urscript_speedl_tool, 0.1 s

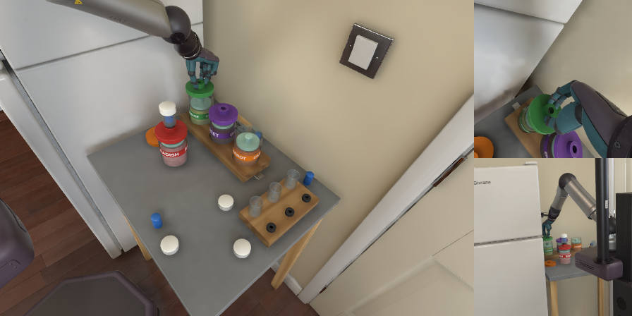R -83 455 719, 0 100 0, 48 0 88, 22, tips 15 28 124, 23 66 126, 5 64 125, -10 43 56, -22 42 51. Camera 630, 5 74 67, 100 -7 0

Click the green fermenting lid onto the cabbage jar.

speedl(in_tool([0.001, -0.003, -0.002, 0.00, 0.00, 0.00]), a=5)
rq_move(237)
set_thumb([0.000, 0.000, 0.000])
set_index([0.000, 0.000, 0.000])
set_middle([0.000, 0.000, 0.000])
set_ring([0.000, 0.000, 0.000])
set_little([0.000, 0.000, 0.000])
